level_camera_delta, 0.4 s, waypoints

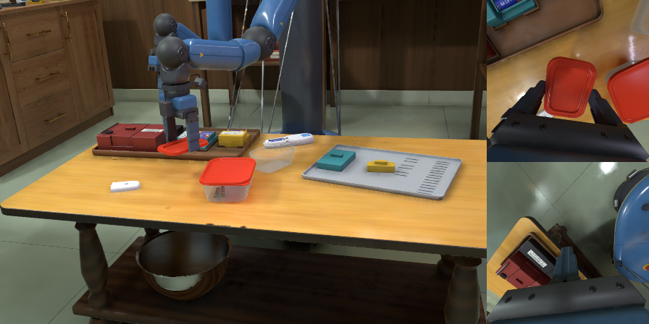R -295 401 1731, -12 98 -17, 72 20 67, 0. L -179 416 1252, 0 100 0, 67 0 -74, 83. Base. Camera 505, -2 36 93, 100 6 0

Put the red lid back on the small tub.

R502498499500500500500 L501499500500499500490 B466541479
